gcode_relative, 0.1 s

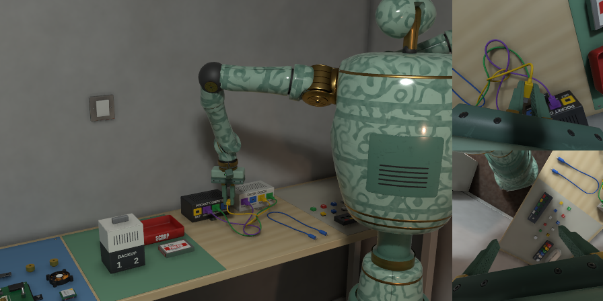R 344 55 366, 0 0 -100, 0 100 0, 110. L 157 552 110, 3 -1 -100, -9 100 -1, 14. Base. Camera -1538 72 812, 92 27 -28, 27 -96 -1

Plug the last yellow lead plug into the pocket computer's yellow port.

T2 G91 G1 X0.8 Y22.3 Z-4.6 A0.1 B-0.1 C9.2 S0.0
